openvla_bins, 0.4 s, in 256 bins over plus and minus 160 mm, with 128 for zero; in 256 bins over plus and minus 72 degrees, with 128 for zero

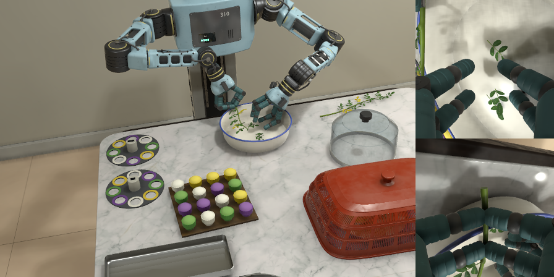R 100 -112 1860, 47 79 39, 84 -54 6, 0, tips 19 -6 109, 19 6 109, -19 6 109, -19 -6 109. L 180 -69 1798, -63 70 33, 75 46 47, 21, tips 19 20 131, 19 -18 131, -19 -18 131, -19 35 131. Base. Camera 1786, -9 -82 -57

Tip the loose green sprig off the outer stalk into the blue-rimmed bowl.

128 128 128 128 128 128 1 128 128 128 128 128 128 128 128 128 128 128 128 136 124 103 119 126 129 51 128 128 128 128 128 128 128 128 128 128 119 128 128 128 128
